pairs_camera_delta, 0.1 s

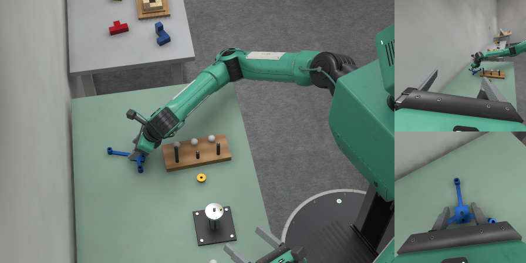R -210 58 2038, -52 42 74, 19 -79 58, 54. L 116 263 1484, -68 -53 50, 69 -23 69, 110. Camera 2488, -3 -60 -80

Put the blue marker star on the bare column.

R: position x=+0 y=+10 z=+15 rotation rx=+0.0 ry=+0.1 rz=-0.6 | L: position x=+0 y=+0 z=+0 rotation rx=+0.0 ry=-0.1 rz=+0.0
